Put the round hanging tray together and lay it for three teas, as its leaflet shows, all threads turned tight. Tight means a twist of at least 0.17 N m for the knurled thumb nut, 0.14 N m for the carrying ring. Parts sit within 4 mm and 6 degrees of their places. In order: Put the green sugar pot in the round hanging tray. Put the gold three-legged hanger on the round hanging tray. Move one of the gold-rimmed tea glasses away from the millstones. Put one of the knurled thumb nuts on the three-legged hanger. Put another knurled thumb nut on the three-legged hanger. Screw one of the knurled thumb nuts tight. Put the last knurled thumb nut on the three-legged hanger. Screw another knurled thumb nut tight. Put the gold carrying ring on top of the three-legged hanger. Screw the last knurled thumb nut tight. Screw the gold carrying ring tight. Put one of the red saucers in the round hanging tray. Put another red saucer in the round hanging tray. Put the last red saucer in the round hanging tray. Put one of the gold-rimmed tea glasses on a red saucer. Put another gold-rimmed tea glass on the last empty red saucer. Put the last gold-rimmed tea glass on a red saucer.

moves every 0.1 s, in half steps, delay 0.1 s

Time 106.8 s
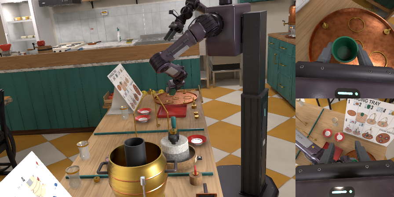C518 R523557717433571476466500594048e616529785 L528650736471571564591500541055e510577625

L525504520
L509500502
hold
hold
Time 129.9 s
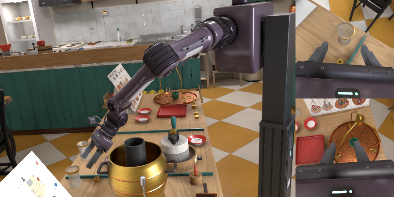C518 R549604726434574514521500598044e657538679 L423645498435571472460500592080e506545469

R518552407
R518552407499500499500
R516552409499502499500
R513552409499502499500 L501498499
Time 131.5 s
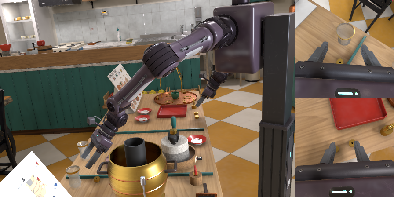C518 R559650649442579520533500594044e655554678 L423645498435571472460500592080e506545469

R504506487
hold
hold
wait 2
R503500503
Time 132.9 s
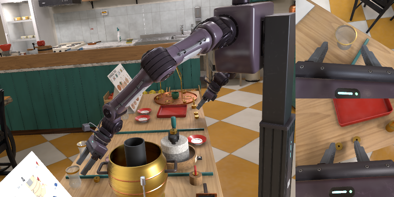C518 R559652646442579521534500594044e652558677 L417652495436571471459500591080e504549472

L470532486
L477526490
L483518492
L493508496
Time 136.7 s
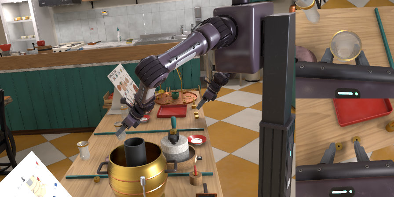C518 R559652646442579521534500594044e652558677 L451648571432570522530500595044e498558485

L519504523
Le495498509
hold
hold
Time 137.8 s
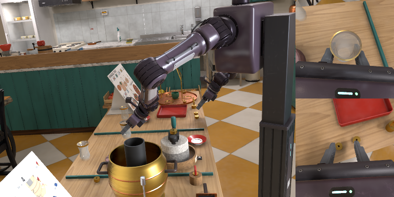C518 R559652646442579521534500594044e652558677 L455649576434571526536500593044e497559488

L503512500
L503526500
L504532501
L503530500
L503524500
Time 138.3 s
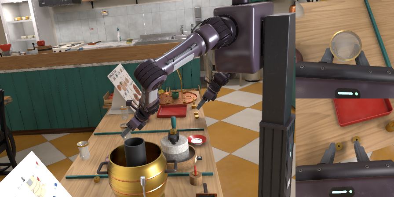C518 R559652646442579521534500594044e652558677 L455654577434570525536500593044e496561490

L501516499
L503514500
L503514500500502500529
hold
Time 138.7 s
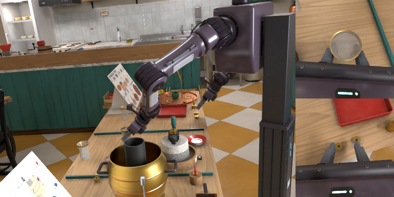C518 R559652646442579521534500594044e652558677 L455659577434571526536500593044e497563492

L501500499500500500500
hold
hold
hold
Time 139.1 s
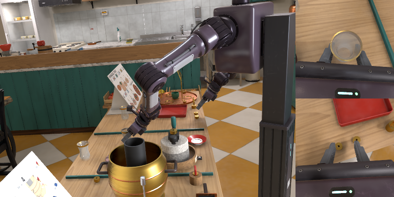C518 R559652646442579521534500594044e652558677 L455660577434571526536500593056e497564493

hold
hold
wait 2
R504504493498500496500 L503486497
R506508484497502492500 L507470495
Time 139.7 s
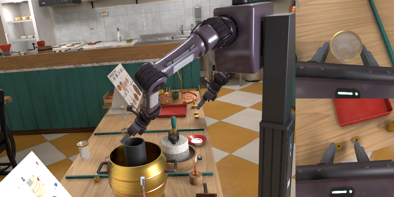C518 R560652646442579520534500594044e652558677 L455660577434571526536500593073e497564492

R507512474497502489500 L511452494
R509514470497502486500 L514440494
R507514474497502486500 L511438497500502500500
R506510481497502489500 L508446500500506500500
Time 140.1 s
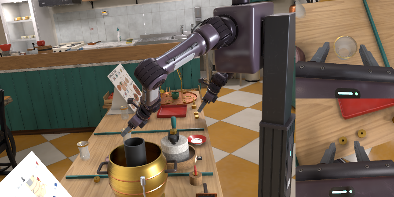C518 R561655641450585519535500594044e650561677 L457649576434571526537500593073e497559487

R504504490 L499454507500516500500
L492460514499526501500
L488466519500532500500
L487472523500536500462
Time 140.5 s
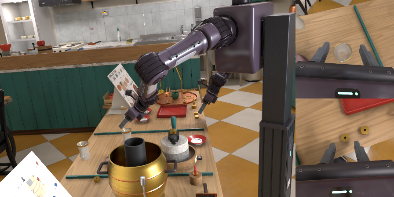C518 R561656639453586518536500593044e648562677 L457639578438571535550500587073e498554482

L485482527500538500500
L487490534500536500500
R503500500 L491500533500534500500
L497504530500536500500
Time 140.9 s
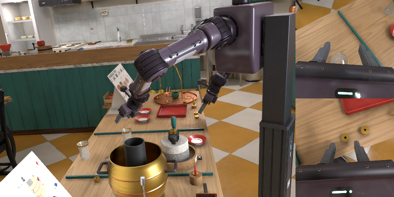C518 R561656639453587518536500593044e648562677 L453636585451571551572500570062e498551481

L504504523500536500500
L506502517501534499500
L506500508500528500500
L504500504500520500500
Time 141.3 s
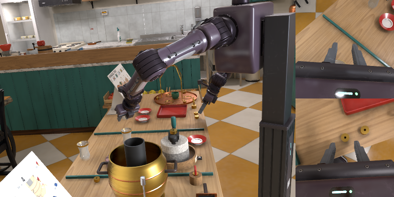C518 R561656639453587518536500593044e648562677 L453637590466571562587500549035e497551483

L503500503500510500500
L503498500
hold
hold
hold
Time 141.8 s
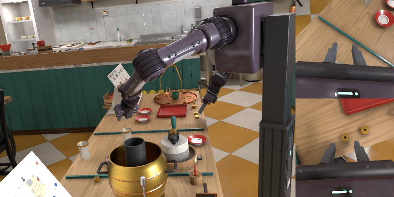C518 R561656639453587518536500593044e648562677 L454637590470571564590500543035e497550483

hold
hold
R503500497
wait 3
R495512506
R489524512
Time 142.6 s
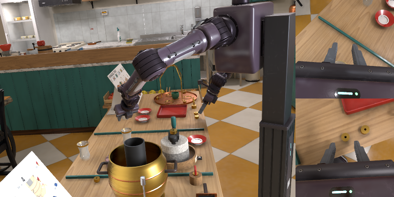C518 R561656639453587518536500593044e648562677 L454637590470571564590500543035e497550483

R485530510497500500500
R485532508
R486528506
R490522505
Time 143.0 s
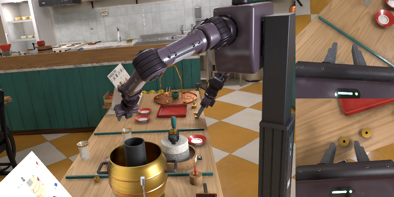C518 R558663641453587517536501593044e644565677 L454637590470571564590500543035e497550483

R496510502
R500502500
hold
R503500500501500501472
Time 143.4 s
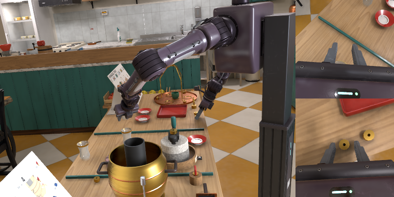C518 R556666642453587517536501593044e643567676 L454637590470571564590500543035e497550483

hold
hold
R501498499
hold
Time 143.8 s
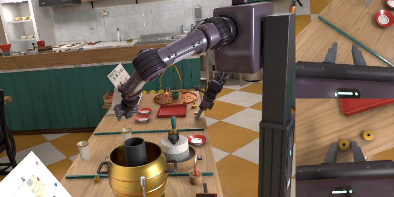C518 R556666642453586518536500593026e643567676 L454637590470571564590500543035e497550483

hold
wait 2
R501486501500500500490
R503474503501502499500
R513468509501510499500
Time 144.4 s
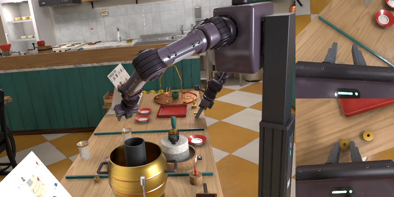C518 R556664642453587518536500593024e643567676 L454637590470571564590500543035e497550483

R526466519500518500500
R550472541500534500500
R569478561500552500500
R582482570500560500500
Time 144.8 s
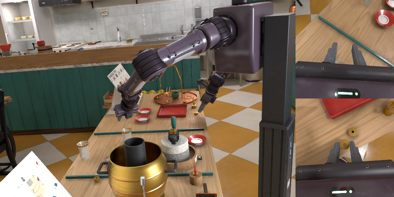C518 R564657649459587527554500584024e649562677 L454637590470571564590500543035e497550483

R586484574500562500500
R589484574500562500500
R591484573501562499500
R591486573501564499500
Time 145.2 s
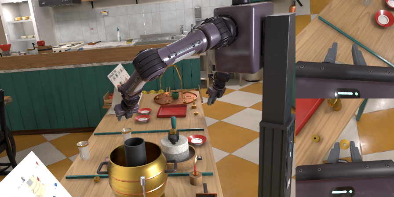C518 R583654665475587543587500550024e659553676 L454637590470571564590500543035e497550483

R589486572500564500500
R590486570500562500500
R589486566501558499500
R573488554500548497500
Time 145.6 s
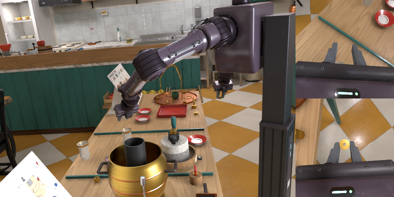C518 R602650681497587550600501505024e664545675 L454637590470571564590500543035e497550483

R552492538500536497500
R529496519501520499500
hold
R501498499
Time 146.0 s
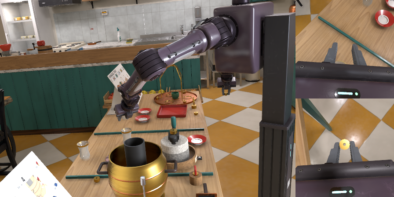C518 R611649688509586549598500483024e665542675 L454637590470571564590500543035e497550483

hold
hold
B498505500
B495513500
R501496496500500500500 B492523500
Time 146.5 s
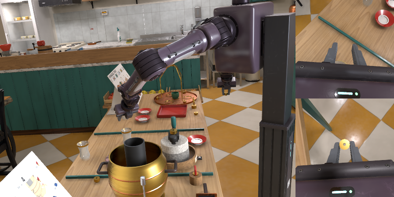C518 R611649688509587549598500483024e665543674 L454637590470571564590500543035e496550482

B489531500
B486539500
B483547500
B481553500
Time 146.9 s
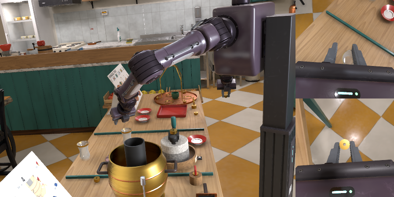C518 R607649674509587549598500483024e661542661 L450637576470571564590500543035e493550469

B479557500
B478560500
B478562500
B477562500
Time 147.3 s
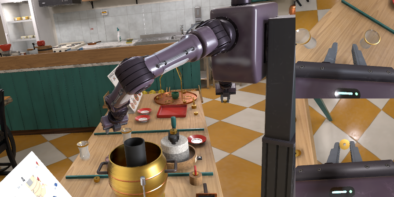C518 R600649649509587549598500483024e654542635 L442637551470571564590500543035e485550443

B477562500
R501500499 B478560500
B480557500
B482552500
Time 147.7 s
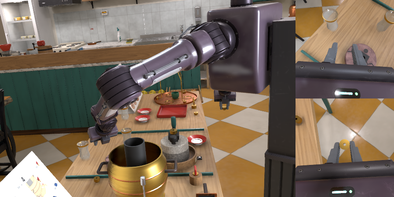C518 R591649621509587549598500483024e646542607 L434637523470571564590500543035e477550416

B484545499
B486538499
B489531500
B492522500
